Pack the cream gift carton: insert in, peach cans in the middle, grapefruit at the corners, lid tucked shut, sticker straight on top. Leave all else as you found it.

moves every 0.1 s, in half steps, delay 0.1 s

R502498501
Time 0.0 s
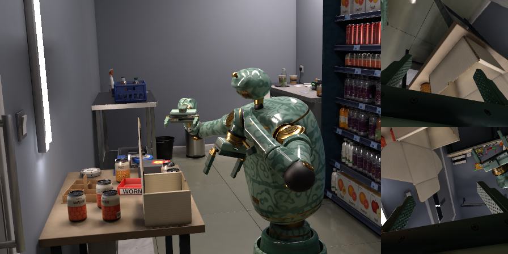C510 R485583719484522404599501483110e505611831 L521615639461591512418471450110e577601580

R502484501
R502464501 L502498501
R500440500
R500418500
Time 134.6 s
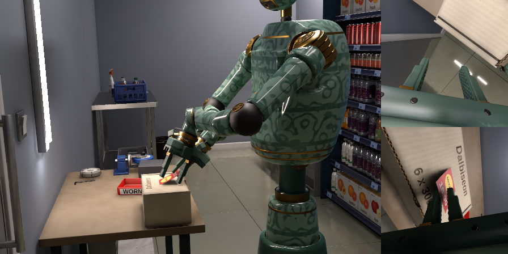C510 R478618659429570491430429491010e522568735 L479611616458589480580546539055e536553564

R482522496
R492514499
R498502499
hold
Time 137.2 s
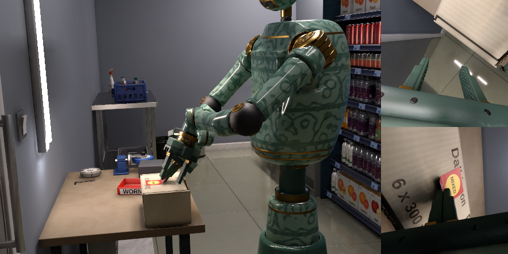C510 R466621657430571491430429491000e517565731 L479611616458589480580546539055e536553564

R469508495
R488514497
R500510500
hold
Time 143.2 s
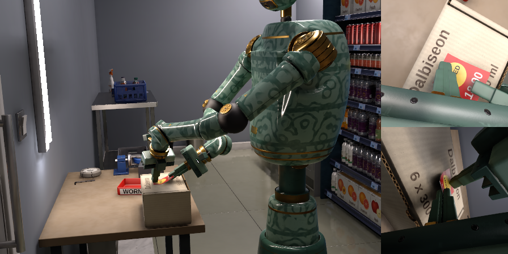C510 R475619658414550488451413493000e522569733 L463623657482588544592500539000e530557593

hold
L500506500
R500498500500498500510
R500498500500498500509
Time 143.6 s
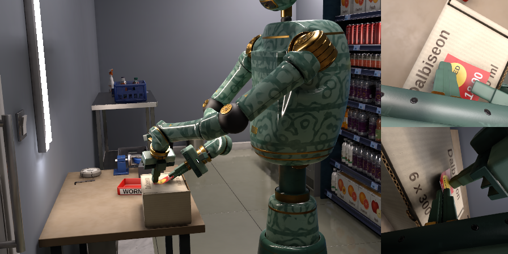C510 R475619658414550488451413493000e522568733 L463623657482588543592500539000e530557593

hold
hold
hold
R504500502
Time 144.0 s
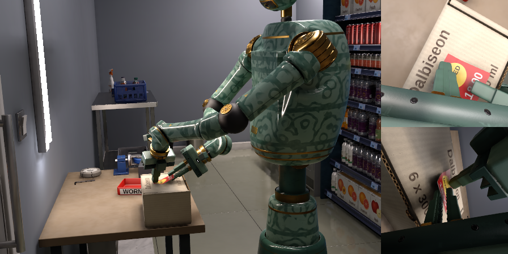C510 R475619658414550487451413493009e522568733 L463623657482588544592500539000e530557593

R508500501
R510498502
R510498502
R510498502
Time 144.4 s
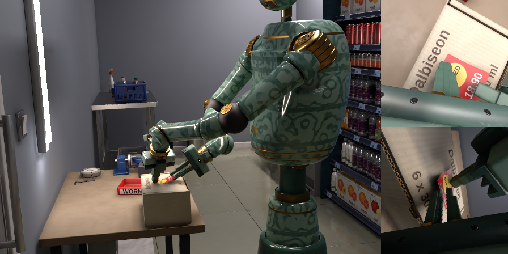C510 R477619658414550488451413493009e523569734 L463623657482588544592500539000e530557593

R510498502
R510500502
R510500502
R511498500
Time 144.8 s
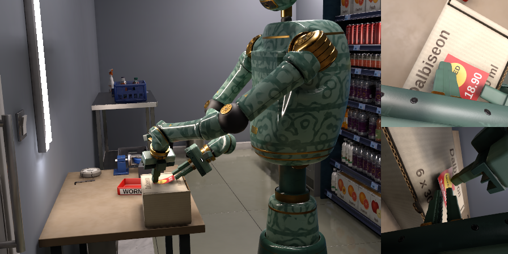C510 R479619659414550488451413493009e524570734 L463623657482588543592500539000e530557593

R511498500
R508498501
R504500502
hold
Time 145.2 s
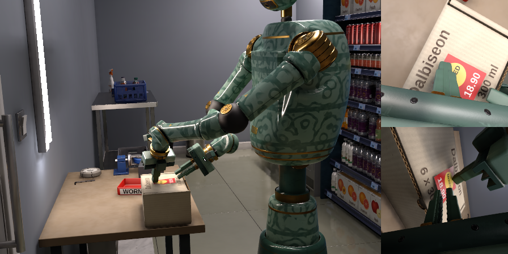C510 R482618659414550488451413493009e525570735 L463623657482588543592500539000e530557593

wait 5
R498500499
hold
hold
hold
R512486503 L501496503
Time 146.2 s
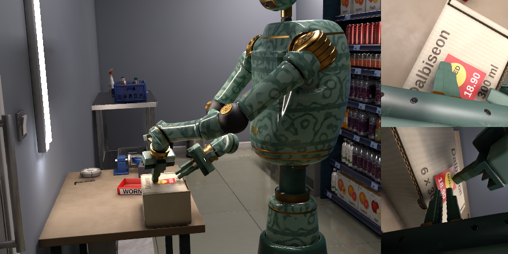C510 R481619659414550488451413493009e525570735 L463623657482588543592500539000e530557593

R525468509499500497514 L509488504
R531454525498500490500 L532488507
R530444542498498486527e499476556 L553496508e515512461
R525442557497496481500e494460572 L540508504
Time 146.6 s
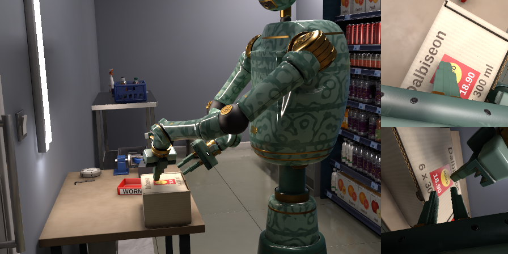C510 R487611663417554487446416494037e526568743 L468622658482588543592500539000e532558587

R517444565495496476518e496448583 L514516502
R512448567495496476500e498442582 L501514503
R514450563494496478508e499438576 L502506501
R512462547497496483500e501450557 L504506500
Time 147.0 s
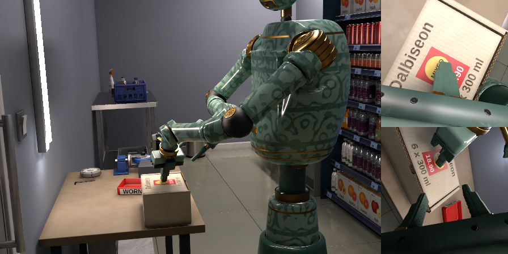C510 R492598678429568481432427494070e526556760 L471623659481588543592500539000e533559587

R508472532499498487500 L504504500
R502486516499500493500 L506494501
R500496504 L511486500
R500498500500500500500 L525486502
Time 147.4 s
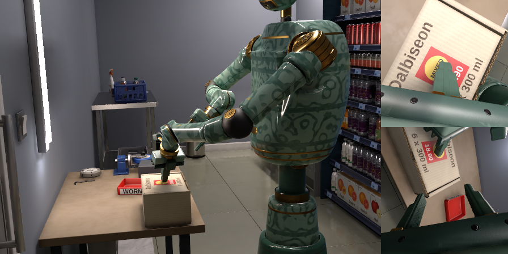C510 R493594682434572480427432494070e526551765 L472623659482588543592500539000e533559585

L541496507
L532510506
L514516502
L502512501
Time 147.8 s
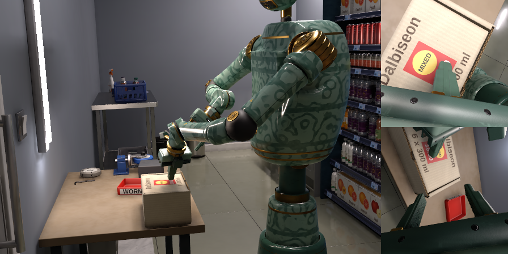C510 R493594682434572480427432494070e526551765 L478623660481588543592500539000e535562583

L500504500
hold
hold
L500504500
L500506500
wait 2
L498496499
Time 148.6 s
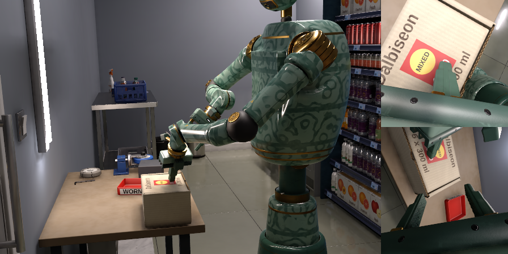C510 R493594682434572480427431494070e526551765 L478624660481588543592500539000e536562583

L494488499500500500500
L473486497
L455494493
L465506495
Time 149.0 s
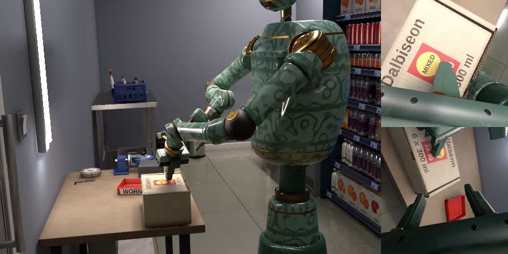C510 R493594682434572480427431494070e526551765 L473622659482588543592500539000e533560585

L486516498
L498512499
hold
hold
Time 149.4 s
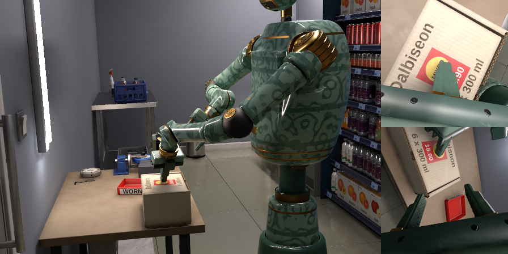C510 R493594682434572480427431494070e526551765 L471624659481588544592500539000e533559587

hold
L503482497
L508458492500500500518
L520438474
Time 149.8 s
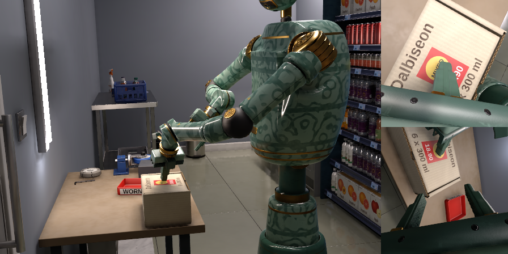C510 R492594682434572480427432494070e526551765 L471619658481588543592500539000e533559584

L539432452500500500540
L551434435
L558440429501500498540
L557446431501500498540
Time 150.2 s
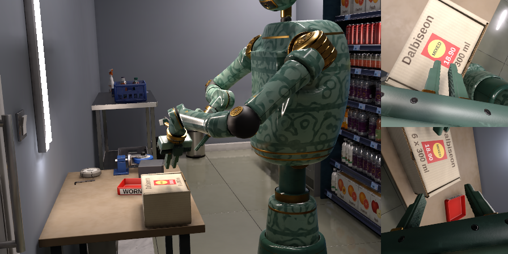C510 R492594682434572480427432494070e526551765 L481605645481588543592501540040e537555565

L553448434501500498530
L543458447
L530472463
L515486480
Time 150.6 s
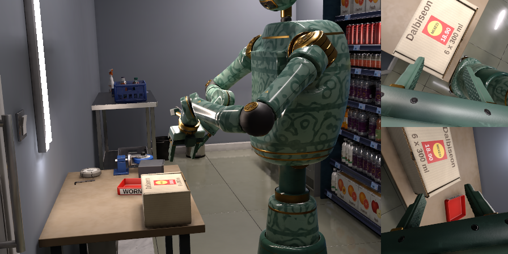C510 R493594682434572480427431494070e526551765 L490596634481588544592500540070e543550552

L505496493
L502498501
hold
hold
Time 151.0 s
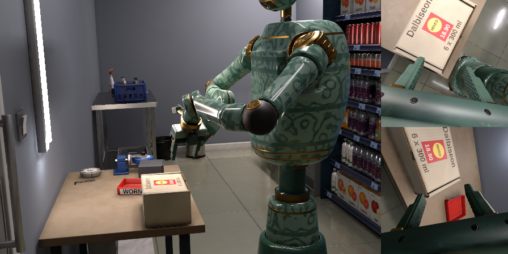C510 R492594682434572480427432494070e526551765 L491596633481588544592500540070e544550551

hold
hold
hold
hold
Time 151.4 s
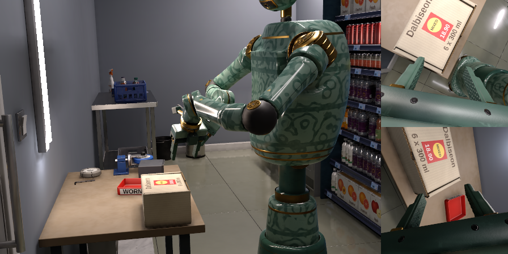C510 R492594682434572480427432494070e526551765 L491596633481588544592500540070e544550551

hold
hold
hold
hold
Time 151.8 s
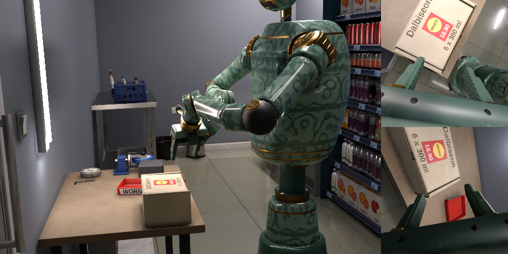C510 R492594682434572480427432494070e526551765 L491596633481588544592500540070e544550551

done
